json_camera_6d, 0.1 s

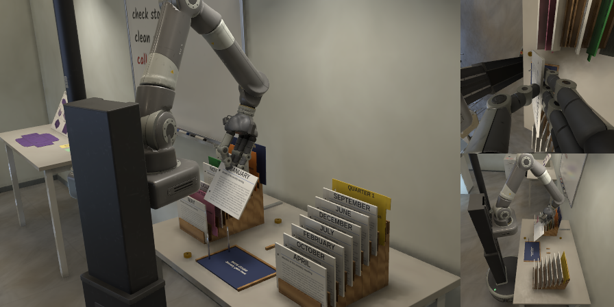R 1 38 1842, -28 96 5, 78 19 60, 0, tips 0 -6 172, 30 15 190, 0 18 190, -30 16 190. Base. Camera 861, -6 -96 -28
{"arm": {"position": [0.001, 0.038, 1.842], "rotation": [-0.562, -0.210, 0.800, 0.778, 0.195, 0.598], "gripper": 0.000, "thumb": [0.000, -0.006, 0.172], "index": [0.030, 0.015, 0.190], "middle": [0.000, 0.018, 0.190], "ring": [-0.030, 0.016, 0.190]}, "base": [0.000, 0.000, 0.000]}

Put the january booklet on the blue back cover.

{"arm": {"position": [0.015, 0.063, 1.823], "rotation": [-0.562, -0.201, 0.803, 0.729, 0.340, 0.595], "gripper": 0.000, "thumb": [0.000, 0.000, 0.169], "index": [0.030, 0.012, 0.189], "middle": [0.000, 0.010, 0.189], "ring": [-0.030, 0.012, 0.189]}, "base": [0.000, 0.000, 0.000]}
